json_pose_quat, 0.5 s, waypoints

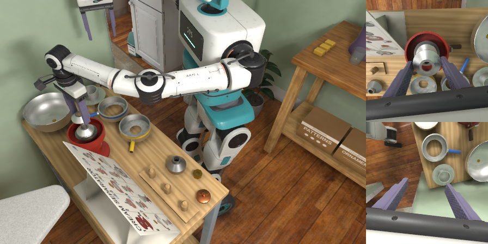R 420 -300 370, 0 0 -100, 100 -2 0, 90. L 587 8 237, 0 0 -100, 48 -88 0, 67. Base. Camera 512 805 1001, -27 -61 -74, -93 37 3
{"right": {"position": [0.420, -0.300, 0.370], "rotation": [0.000, -0.713, -0.701, 0.001], "gripper": 0.090}, "left": {"position": [0.587, 0.008, 0.237], "rotation": [0.002, -0.969, -0.248, 0.000], "gripper": 0.067}, "base": [0.000, 0.000, 0.000]}

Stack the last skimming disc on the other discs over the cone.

{"right": {"rotation": [0.000, -0.712, -0.702, 0.001]}, "left": {"position": [0.586, 0.009, 0.220], "rotation": [0.000, -0.969, -0.248, -0.001], "gripper": 0.057}}
